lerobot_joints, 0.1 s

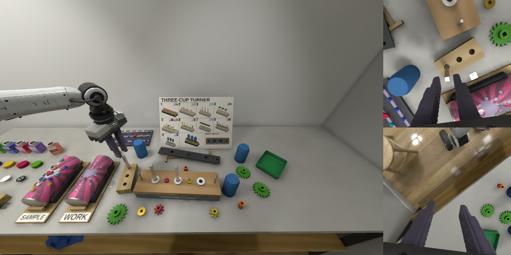R joints 138 84 -100 129 -61 115 -91, 267 -350 328, 0 0 -100, 61 79 0, 45. L joints 111 62 -118 96 -81 80 -66, 466 371 154, -1 0 -100, -99 12 1, 24. Torso joints 389. Base. Head 10 38. Camera 155 14 571, 78 13 -61, 17 -99 0
{"right_j1.pos": 138.4, "right_j2.pos": 84.2, "right_j3.pos": -100.3, "right_j4.pos": 129.1, "right_j5.pos": -60.5, "right_j6.pos": 115.3, "right_j7.pos": -91.1, "right_grip.pos": 35, "left_j1.pos": 111.1, "left_j2.pos": 61.8, "left_j3.pos": -118.2, "left_j4.pos": 96.2, "left_j5.pos": -81.2, "left_j6.pos": 80.1, "left_j7.pos": -65.9, "left_grip.pos": 19, "t1.pos": 389.5, "forward.pos": 0.0, "left.pos": 0.0, "turn_left.pos": 0.0, "pan.pos": 9.6, "tilt.pos": 37.9}

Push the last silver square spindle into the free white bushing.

{"right_j1.pos": 138.4, "right_j2.pos": 84.2, "right_j3.pos": -100.3, "right_j4.pos": 129.1, "right_j5.pos": -60.5, "right_j6.pos": 115.3, "right_j7.pos": -91.1, "right_grip.pos": 35, "left_j1.pos": 107.8, "left_j2.pos": 61.8, "left_j3.pos": -118.8, "left_j4.pos": 96.3, "left_j5.pos": -83.1, "left_j6.pos": 76.5, "left_j7.pos": -64.9, "left_grip.pos": 19, "t1.pos": 389.4, "forward.pos": 0.0, "left.pos": 0.0, "turn_left.pos": 0.0, "pan.pos": 9.4, "tilt.pos": 38.0}
